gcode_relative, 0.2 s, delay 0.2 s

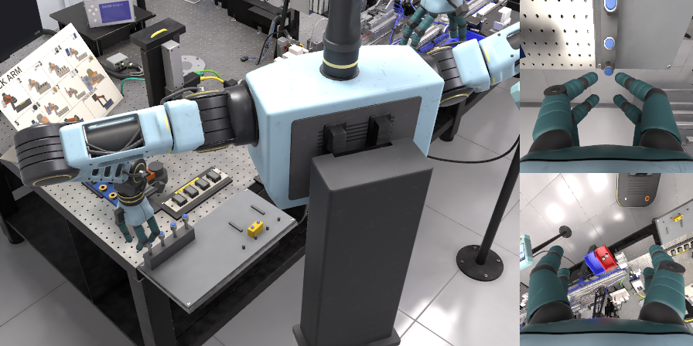R 289 -347 497, 0 0 -100, 0 100 0, 112, tips 19 -66 131, 19 66 131, -19 66 131, -19 -66 131. L 246 389 116, 0 0 -100, -87 -50 0, 22, tips 18 19 131, 19 -19 131, -19 -19 131, -19 19 131. Base. Camera -758 396 1180, 71 -22 -67, -30 -95 0

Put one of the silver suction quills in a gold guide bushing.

T2 G91 G1 X0.3 Y-1.0 Z-0.3 A0.0 B0.0 C0.0 S22.3
